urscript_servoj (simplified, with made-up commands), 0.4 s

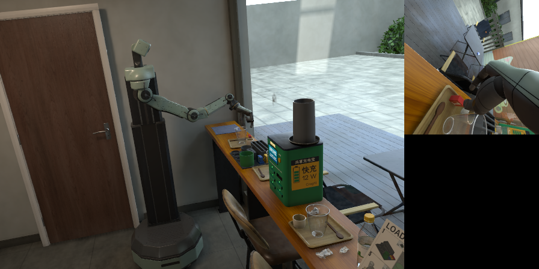R joints -106 52 55 -39 -81 13, 10 758 114, 48 -9 -87, 18 98 0, 16, tips 19 32 148, 20 81 151, 8 53 90, -14 49 79. Torso joints 672. Base. Camera 2399 25 881, -94 14 -31, 18 98 -11
servoj([-1.8469, 0.9000, 0.9592, -0.6734, -1.4172, 0.2351])
rq_move(220)
set_thumb([0.019, 0.032, 0.148])
set_index([0.020, 0.081, 0.151])
set_middle([0.008, 0.053, 0.090])
set_ring([-0.014, 0.049, 0.079])
set_torso([0.672])
set_base([0.000, 0.000, 0.0000])

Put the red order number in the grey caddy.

servoj([-1.8429, 0.8638, 0.9106, -0.7418, -1.3387, 0.2112])
rq_move(218)
set_thumb([0.020, 0.032, 0.149])
set_index([0.020, 0.081, 0.150])
set_base([0.000, 0.000, -0.0003])
